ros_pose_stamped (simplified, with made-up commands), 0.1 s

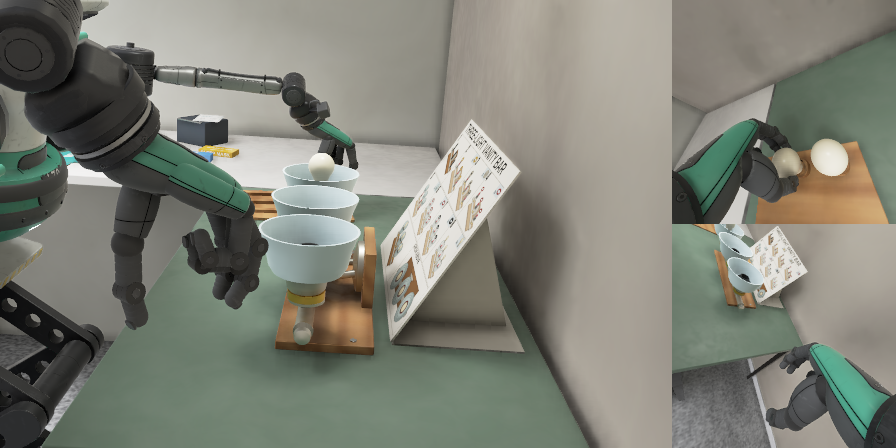R 424 -441 232, 1 -1 -100, 74 67 0, 62, tips 14 8 124, 23 85 125, 6 85 126, -10 40 66, -22 39 60. L 528 615 66, -1 0 -100, -87 -49 1, 34, tips 15 -21 124, 24 -70 125, 6 -71 125, -10 -40 63, -21 -39 57. Base. Camera 534 -945 457, 0 95 -30, 100 2 6
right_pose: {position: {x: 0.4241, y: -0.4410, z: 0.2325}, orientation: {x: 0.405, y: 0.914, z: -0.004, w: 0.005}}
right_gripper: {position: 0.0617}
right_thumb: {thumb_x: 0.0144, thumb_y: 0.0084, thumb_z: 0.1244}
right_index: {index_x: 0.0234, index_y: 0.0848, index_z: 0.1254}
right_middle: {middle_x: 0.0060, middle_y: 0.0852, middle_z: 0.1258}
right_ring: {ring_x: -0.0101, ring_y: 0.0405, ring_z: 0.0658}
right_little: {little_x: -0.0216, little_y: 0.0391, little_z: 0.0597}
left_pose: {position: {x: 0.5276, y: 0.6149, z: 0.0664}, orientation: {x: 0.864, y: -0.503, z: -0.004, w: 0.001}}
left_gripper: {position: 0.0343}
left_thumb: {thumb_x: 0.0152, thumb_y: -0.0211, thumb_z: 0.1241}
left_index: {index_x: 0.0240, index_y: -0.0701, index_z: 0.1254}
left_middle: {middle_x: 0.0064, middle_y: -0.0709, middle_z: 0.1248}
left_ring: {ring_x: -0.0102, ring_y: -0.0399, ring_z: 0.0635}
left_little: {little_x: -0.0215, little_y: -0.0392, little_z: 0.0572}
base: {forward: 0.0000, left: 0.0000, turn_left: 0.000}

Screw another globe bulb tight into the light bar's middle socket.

right_pose: {position: {x: 0.4240, y: -0.4410, z: 0.2323}, orientation: {x: 0.405, y: 0.914, z: -0.004, w: 0.005}}
right_gripper: {position: 0.0618}
right_thumb: {thumb_x: 0.0145, thumb_y: 0.0085, thumb_z: 0.1244}
right_index: {index_x: 0.0234, index_y: 0.0850, index_z: 0.1253}
right_middle: {middle_x: 0.0060, middle_y: 0.0854, middle_z: 0.1258}
right_ring: {ring_x: -0.0102, ring_y: 0.0408, ring_z: 0.0652}
right_little: {little_x: -0.0206, little_y: 0.0394, little_z: 0.0599}
left_pose: {position: {x: 0.5277, y: 0.6149, z: 0.0684}, orientation: {x: 0.864, y: -0.503, z: -0.004, w: 0.001}}
left_gripper: {position: 0.0193}
left_thumb: {thumb_x: 0.0162, thumb_y: -0.0378, thumb_z: 0.1206}
left_index: {index_x: 0.0230, index_y: -0.0601, index_z: 0.1234}
left_middle: {middle_x: 0.0064, middle_y: -0.0629, middle_z: 0.1228}
left_ring: {ring_x: -0.0102, ring_y: -0.0399, ring_z: 0.0605}
left_little: {little_x: -0.0204, little_y: -0.0402, little_z: 0.0554}
